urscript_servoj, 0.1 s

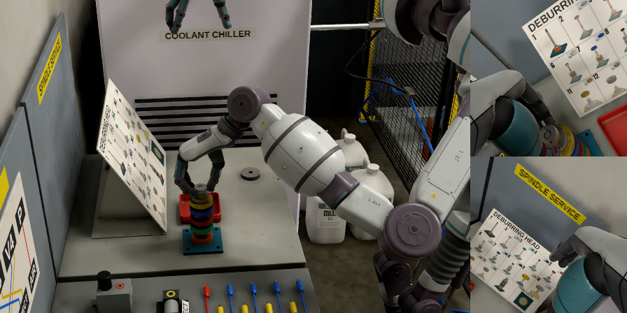R joints -9 138 28 117 94 -45 61, 651 -239 456, 0 0 -100, 100 0 0, 119, tips 21 -14 152, 30 130 154, 6 130 155. L joints 58 30 -41 108 30 -91 40, 727 100 172, 0 0 -100, -100 10 0, 22, tips 21 -34 153, 29 -78 155, 6 -76 154. Torso joints 537. Camera 960 1407 1033, -20 -84 -51, -97 24 0
servoj([-0.1543, 2.4118, 0.4896, 2.0475, 1.6467, -0.7802, 1.0684]) # right
rq_move(0) # right
set_thumb([0.021, -0.014, 0.152]) # right
set_index([0.030, 0.130, 0.154]) # right
set_middle([0.006, 0.130, 0.155]) # right
servoj([1.0164, 0.5218, -0.7153, 1.8917, 0.5216, -1.5890, 0.6968]) # left
rq_move(208) # left
set_thumb([0.021, -0.034, 0.153]) # left
set_index([0.029, -0.078, 0.155]) # left
set_middle([0.006, -0.076, 0.154]) # left
set_torso([0.537])

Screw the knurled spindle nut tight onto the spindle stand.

servoj([-0.1530, 2.4117, 0.4895, 2.0484, 1.6467, -0.7811, 1.0687]) # right
servoj([1.0202, 0.5628, -0.7006, 1.8727, 0.6811, -1.4751, 0.4795]) # left
rq_move(240) # left
set_thumb([0.024, -0.065, 0.142]) # left
set_index([0.029, -0.054, 0.146]) # left
set_middle([0.007, -0.065, 0.150]) # left
